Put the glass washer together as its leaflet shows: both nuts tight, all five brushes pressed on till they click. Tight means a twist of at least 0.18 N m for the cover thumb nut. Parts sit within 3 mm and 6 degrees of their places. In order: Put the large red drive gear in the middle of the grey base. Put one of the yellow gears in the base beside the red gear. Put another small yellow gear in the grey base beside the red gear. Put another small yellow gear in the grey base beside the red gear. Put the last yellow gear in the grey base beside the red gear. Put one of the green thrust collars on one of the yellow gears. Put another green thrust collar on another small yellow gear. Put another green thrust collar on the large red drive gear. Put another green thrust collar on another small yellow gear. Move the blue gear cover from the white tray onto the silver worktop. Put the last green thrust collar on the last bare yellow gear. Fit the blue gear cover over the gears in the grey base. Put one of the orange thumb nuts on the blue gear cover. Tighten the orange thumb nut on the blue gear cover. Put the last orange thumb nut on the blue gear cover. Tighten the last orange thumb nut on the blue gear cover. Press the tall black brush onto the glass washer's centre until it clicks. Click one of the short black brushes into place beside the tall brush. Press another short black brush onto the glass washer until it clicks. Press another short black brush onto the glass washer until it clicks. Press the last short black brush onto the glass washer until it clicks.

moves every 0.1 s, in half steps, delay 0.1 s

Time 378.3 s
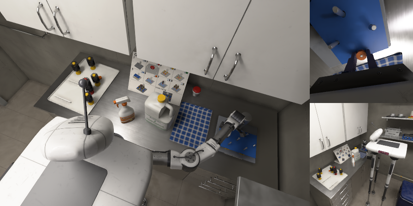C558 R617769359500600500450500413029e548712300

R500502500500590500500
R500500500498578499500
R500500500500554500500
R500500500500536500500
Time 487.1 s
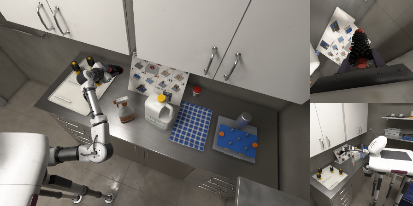C558 R443700429539553575433461563055e447700304

B501496498
B501492495
B502486492
B503482490
B504477487
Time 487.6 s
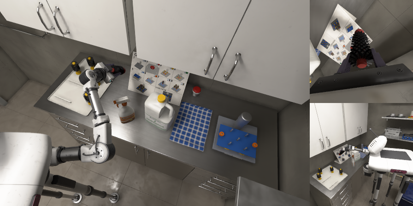C558 R447700429540553574434461564055e450700304

B504474485
B504470482
B505466480
B506463478
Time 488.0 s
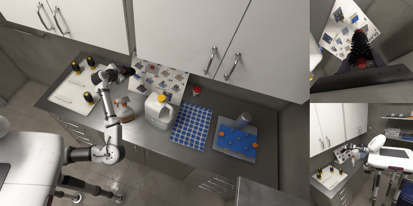C558 R465700427543553573436461567055e463700302

B506460477
B506458476
B506456475
B506455474
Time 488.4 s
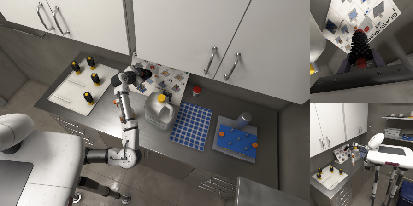C558 R489701424547553570440461570055e482700298

B507453473
B507453472
B507453472
B506453473
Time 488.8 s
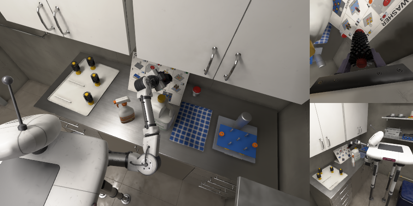C558 R525700416553553566446461575055e505700292

B506454473
B506455474
B506457475
B506459477
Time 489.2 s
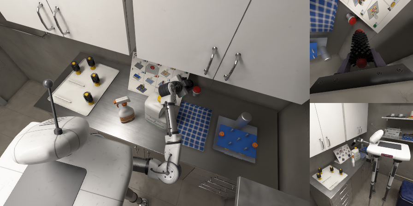C558 R556701406558553562452461579055e527700284

B506462478
B506465479
B505469481
B504472484
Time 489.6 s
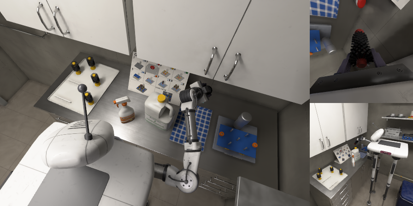C558 R582701396562553558457461581055e545700276

B503476487
B503481489
B503485491
B502490494
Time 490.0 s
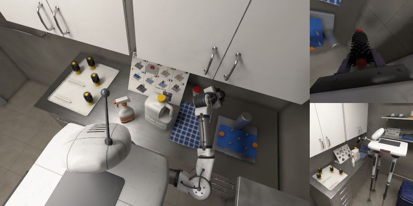C558 R598701389564553555461461583055e556700271

B501494497
hold
hold
hold
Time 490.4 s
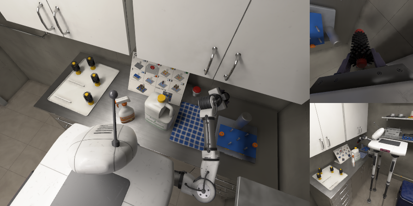C558 R602700387564553555462461584055e559700269

hold
hold
R514512487495498505500
R532524474487496509500
R552540456477494514500
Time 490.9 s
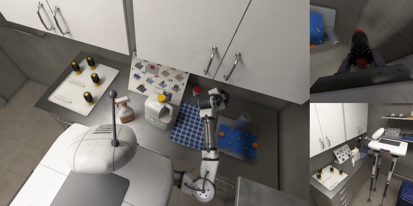C558 R603701386564555554462461584055e559700269

R563548447472494519500e498502493
R568552442469492520500e499494502
R568550442469492520500
R567550440469492520500
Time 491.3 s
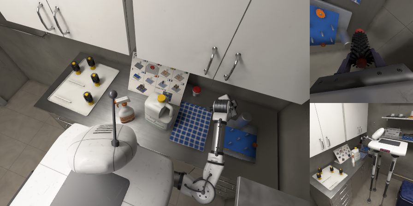C558 R615710376554571546462472588055e559701268

R567552440471492521500
R567552440472494519500e510496530
R566550442470494519500e510490538
R566546442470492519500
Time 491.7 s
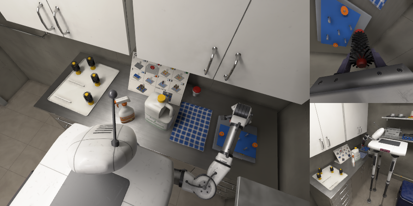C558 R629721364541585532460485590055e560702272

R564546443472492519500
R550538454477494514500
R534526468483498510500
R517512484
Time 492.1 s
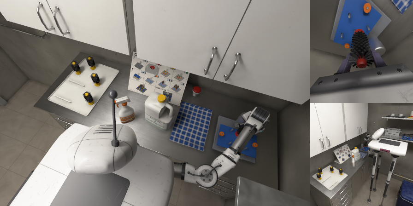C558 R640728354529594518456496590055e563701283

R506504493498500501500
R500500500
hold
hold
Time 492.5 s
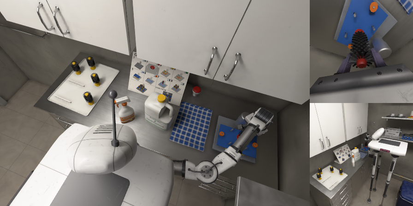C558 R644731351526596513456500590055e564701285

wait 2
R502502501
R501506502498500499500
R501510502
R501512502498498499500
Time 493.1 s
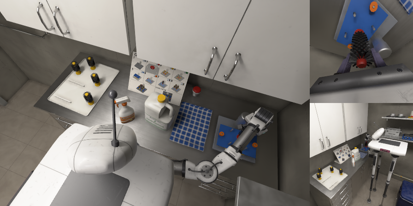C558 R644732352526596513456500590055e564701286

R500512500
R500512500
R500512500
R500512500
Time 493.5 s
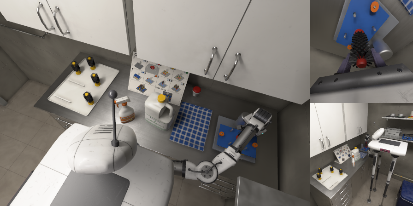C558 R644734352526596512455501589055e564703286

R500510500
R500510500
R500512500e499500496
R500512500
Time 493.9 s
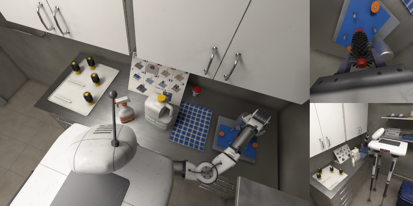C558 R644736352526596512455501589055e564704285

R500510500
R500510500
R500512500
R500512500
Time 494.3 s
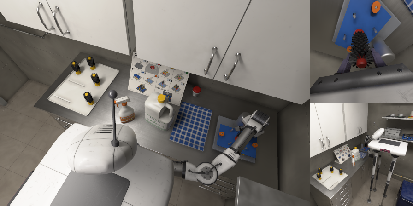C558 R644739352526596512455501589055e564704284

R500512500
R500512500
R500514500
R502518501
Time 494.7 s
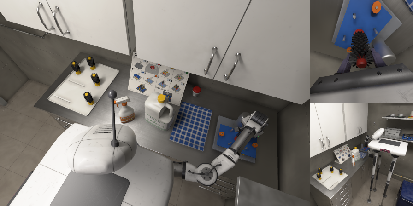C558 R644740352527596513455501589055e564705284

R502524501
R502528501
R502532501
R504536501
R503504503500500500500
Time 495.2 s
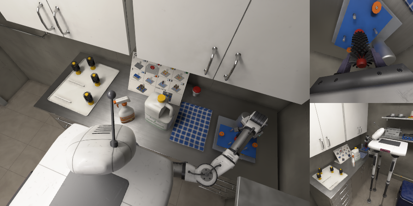C558 R644740352527595513455501589055e564706284

hold
R502504501
hold
hold
